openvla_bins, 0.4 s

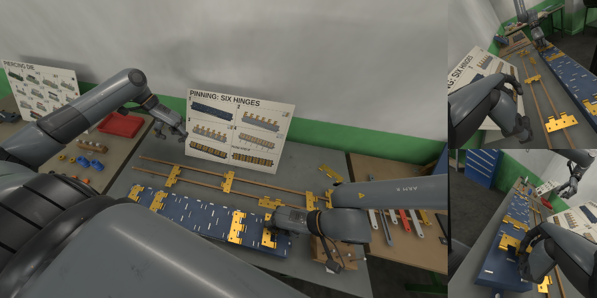R 169 264 559, -12 62 78, -88 -43 21, 0, tips 17 36 108, 24 53 110, 6 45 64, -13 42 57. L -190 -35 641, -4 75 66, -100 -8 3, 30, tips 17 -15 108, 27 -78 109, 6 -44 75, -13 -40 67. Base. Head 26 54. Camera 675, 0 -59 -81

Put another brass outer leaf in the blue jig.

125 134 128 128 124 124 0 128 128 128 128 128 128 128 128 128 128 128 128 128 128 128 128 128 128 80 128 128 128 128 128 128 128 128 128 128 128 128 128 128 128 128 128
